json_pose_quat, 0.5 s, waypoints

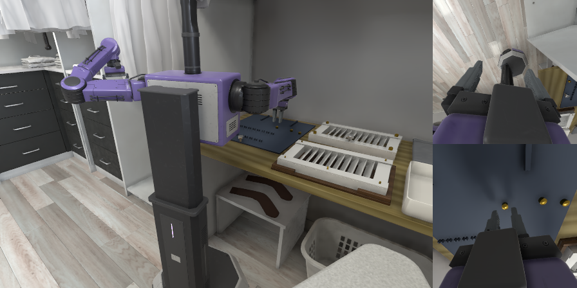R 674 -192 62, -1 0 -100, -17 -99 0, 28. L 148 536 289, 0 0 -100, 77 -64 0, 94. Base. Camera -744 -513 528, 81 43 -40, 46 -89 -2
{"right": {"position": [0.674, -0.192, 0.062], "rotation": [0.002, -0.996, 0.085, 0.005], "gripper": 0.028}, "left": {"position": [0.148, 0.536, 0.289], "rotation": [0.000, 0.904, 0.426, -0.002], "gripper": 0.094}, "base": [0.000, 0.000, 0.000]}

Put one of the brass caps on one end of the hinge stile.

{"right": {"position": [0.676, -0.194, 0.025], "rotation": [0.000, -0.996, 0.087, 0.000]}, "left": {"position": [0.147, 0.535, 0.290]}}
